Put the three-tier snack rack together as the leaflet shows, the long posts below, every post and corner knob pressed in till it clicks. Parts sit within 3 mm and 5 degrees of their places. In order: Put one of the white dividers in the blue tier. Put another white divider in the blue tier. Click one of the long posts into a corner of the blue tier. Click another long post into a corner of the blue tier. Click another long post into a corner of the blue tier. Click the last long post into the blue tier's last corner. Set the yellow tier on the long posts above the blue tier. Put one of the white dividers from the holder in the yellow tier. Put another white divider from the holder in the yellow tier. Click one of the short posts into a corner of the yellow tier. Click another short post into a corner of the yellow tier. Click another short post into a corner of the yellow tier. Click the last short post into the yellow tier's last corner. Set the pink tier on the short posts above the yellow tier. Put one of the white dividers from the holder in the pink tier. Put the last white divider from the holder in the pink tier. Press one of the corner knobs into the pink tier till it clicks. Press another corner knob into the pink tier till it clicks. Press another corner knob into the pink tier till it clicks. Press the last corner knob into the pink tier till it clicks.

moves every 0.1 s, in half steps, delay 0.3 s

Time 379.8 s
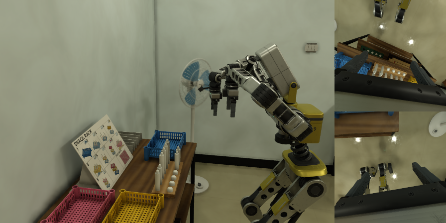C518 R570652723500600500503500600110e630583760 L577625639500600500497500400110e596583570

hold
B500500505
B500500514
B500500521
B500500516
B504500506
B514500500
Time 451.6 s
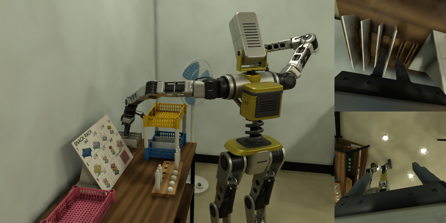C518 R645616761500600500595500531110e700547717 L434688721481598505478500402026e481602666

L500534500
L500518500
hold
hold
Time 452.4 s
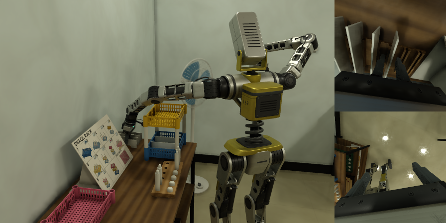C518 R645616761500600500595500531110e700547717 L435700721480598504478500402026e483609670

L500496500
L500476500
L499448498
L498422494
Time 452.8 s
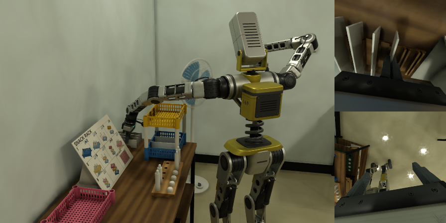C518 R645616761500600500595500531110e700547717 L435700721480598504478500402003e483608670

L495406491e484442457
L497398490501500502500e484442457
L499398488
L502398486
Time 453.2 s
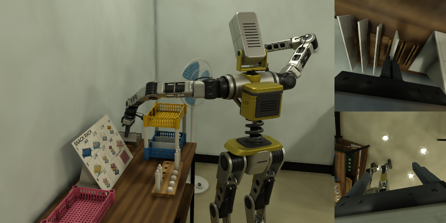C518 R645616761500600500595500531110e700547717 L434684720480598505478500402003e479598663

L505400486498500501500
L511400484500500503500
L516402482
L524404479
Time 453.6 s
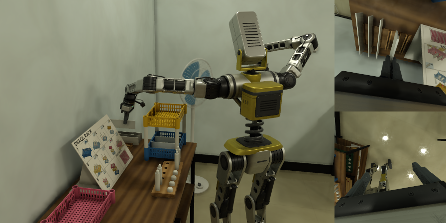C518 R645616761500600500595500531110e700547717 L434661717478597505478500402003e478589652

L534408476498500501500
L549418472
L562428469500500503500
L575444469
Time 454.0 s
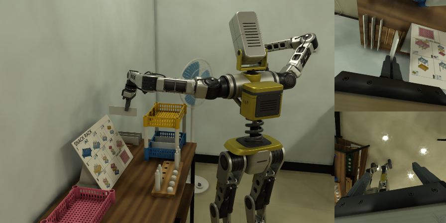C518 R645616761500600500595500531110e700547717 L440640712477597505478500402003e477586642

L585460469
L593474470500498500500
L597482472
L599492474500500500500
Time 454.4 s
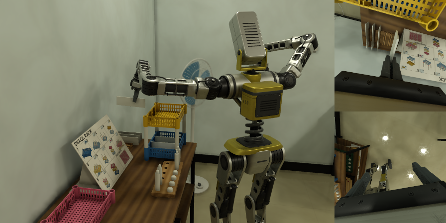C518 R645616761500600500595500531110e700547717 L456627705475597506478500402003e478588632

L601500477
L602508481497500500500
L603516486497500500500
L599530494500500500500
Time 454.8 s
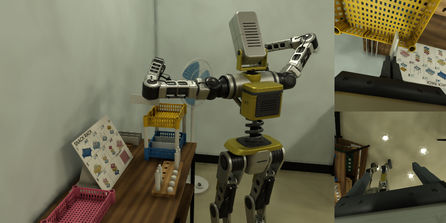C518 R645616761500600500595500531110e700547717 L477624700473596507479501402003e479591627

L589538497500500500500e498478527
L556528500
L520510500
hold
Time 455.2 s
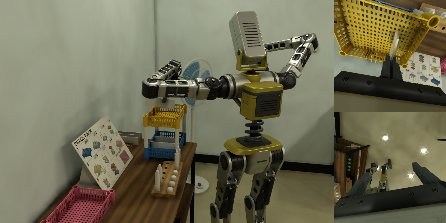C518 R645616761500600500595500531110e700547717 L498630697471596506479500402003e478588632

hold
L501512504500502500500
L501524504
L504522502500502500500
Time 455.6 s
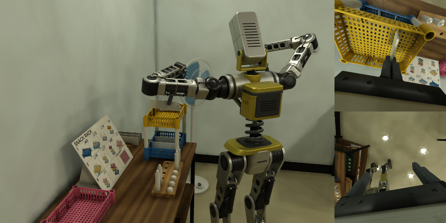C518 R645616761500600500595500531110e700547717 L500631697472596506479500402003e478587633

L504518499500502497500
L500522500498500491500
L496532501496500482500
L497544502497500487500
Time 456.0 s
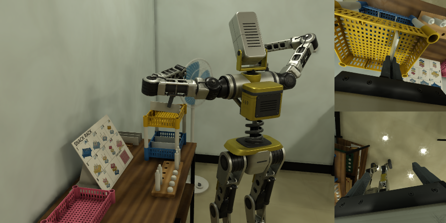C518 R645616761500600500595500531110e700547717 L501635698473596507477500403003e478588633

L498550501
L500542500
L500528500
L500514500
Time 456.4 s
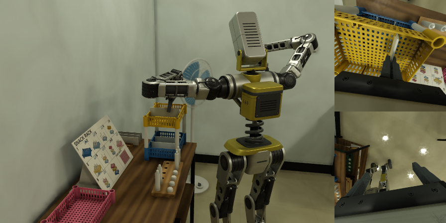C518 R645616761500600500595500531110e700547717 L500645698481598505478500403003e478590631

hold
hold
L500500500500500500524
hold
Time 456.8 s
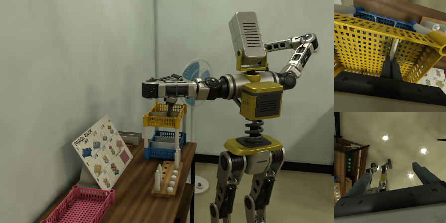C518 R645616761500600500595500531110e700547717 L500649698481598505478500403003e478591631

hold
hold
L500494500
L500464500
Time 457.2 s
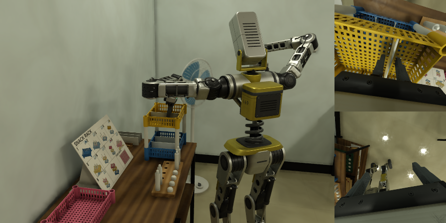C518 R645616761500600500595500531110e700547717 L500649698481598505478500403027e478591631

L492436503
L459438516
L426454532
L408472541
L404486547
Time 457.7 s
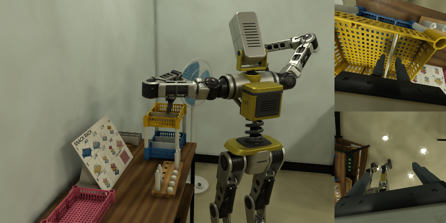C518 R645616761500600500595500531110e700547717 L498639699481598505478501403027e478590631

L402500546
L402512546e499480534
L402522543e500478538
L402526541
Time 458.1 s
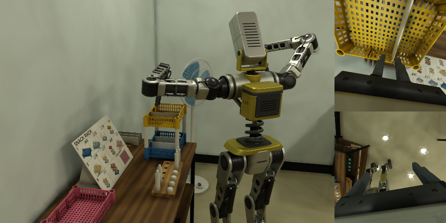C518 R645616761500600500595500531110e700547717 L478634708481598505478500402027e478587635

L405538538
L411552539
L423566537
L433576534
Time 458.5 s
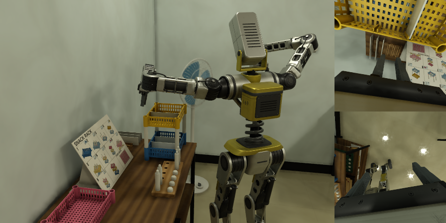C518 R645616761500600500595500531110e700548717 L457639717481598504478500402027e478584645

L445588530
L458598528
L476604524
L488608520
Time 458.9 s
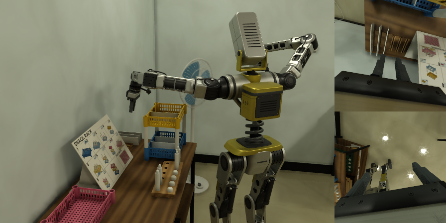C518 R645616761500600500595500531110e700547717 L441654725481598504478500402027e479587659

L499610516
L507602512
L506564508
L502522503
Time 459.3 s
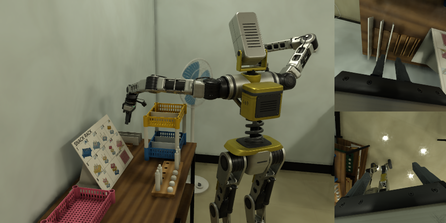C518 R645616761500600500595500531110e700547717 L436676730481598504478500402027e482599671

hold
hold
L499522498
L500544497
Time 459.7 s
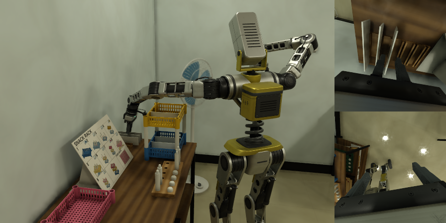C518 R645616761500600500595500531110e700547717 L437687731481598505478500403027e484604674

L500554497
L499548498
L500534500500498500500
L501518502
